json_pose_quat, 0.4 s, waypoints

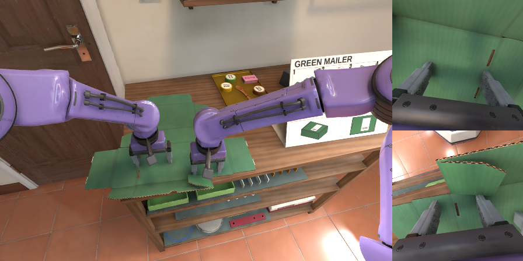R 438 -85 19, 1 0 -100, 1 100 0, 69. L 495 83 15, 0 0 -100, 0 100 0, 94. Base. Head -7 48. Camera 124 -11 560, 67 -9 -74, -13 -99 0
{"right": {"position": [0.438, -0.085, 0.019], "rotation": [0.006, 0.003, 1.000, 0.000], "gripper": 0.069}, "left": {"position": [0.495, 0.083, 0.015], "rotation": [0.002, -0.002, 1.000, 0.000], "gripper": 0.094}, "base": [0.000, 0.000, 0.000], "head": [-0.131, 0.838]}

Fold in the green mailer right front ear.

{"right": {"position": [0.472, -0.107, 0.020], "rotation": [0.002, 0.001, 1.000, 0.002], "gripper": 0.070}, "left": {"position": [0.496, 0.083, 0.000], "rotation": [0.001, -0.002, 1.000, -0.002]}}
